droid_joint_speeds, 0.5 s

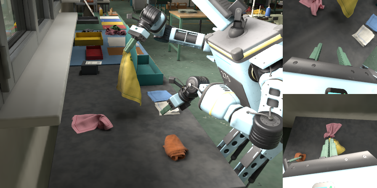R joints 124 28 -66 95 69 -88 43, 616 -96 357, 61 22 -76, 34 -94 0, 3. L joints 88 58 -61 131 68 -62 18, 469 143 145, 41 -52 -75, -79 -61 -1, 50. Torso joints 397. Base. Camera 792 1245 710, -17 -90 -40, -98 18 2

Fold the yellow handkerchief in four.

[0.00, 0.00, 0.00, 0.00, 0.00, 0.00, 0.00, 0.96, 0.00, 0.00, 0.00, 0.00, 0.00, 0.00, 0.00, 0.55, 0.000, 0.000, 0.000, 0.000]
